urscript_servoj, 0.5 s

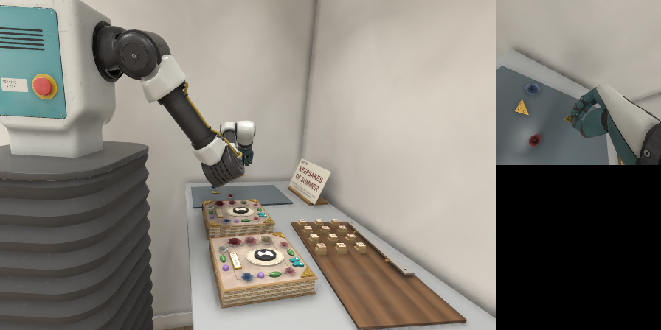R joints 11 33 98 32 -71 3, 499 -402 104, 0 -1 -100, 100 3 0, 1, tips 15 39 123, 24 54 125, 5 57 125, -10 43 56, -22 42 51. Torso joints 462. Base. Camera -613 -429 398, 97 0 -23, 1 -100 5
servoj([0.1946, 0.5744, 1.7174, 0.5518, -1.2406, 0.0512])
rq_move(251)
set_thumb([0.015, 0.039, 0.123])
set_index([0.024, 0.054, 0.125])
set_middle([0.005, 0.057, 0.125])
set_ring([-0.010, 0.043, 0.056])
set_little([-0.022, 0.042, 0.051])
set_torso([0.462])
set_base([0.000, 0.000, 0.0000])

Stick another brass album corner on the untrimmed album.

servoj([-0.0459, 0.7958, 1.9929, 0.9837, -1.1947, -0.2604])
rq_move(255)
set_thumb([0.017, 0.053, 0.118])
set_index([0.022, 0.047, 0.122])
set_middle([0.005, 0.050, 0.122])
set_ring([-0.011, 0.043, 0.056])
set_base([0.000, 0.000, 0.0001])
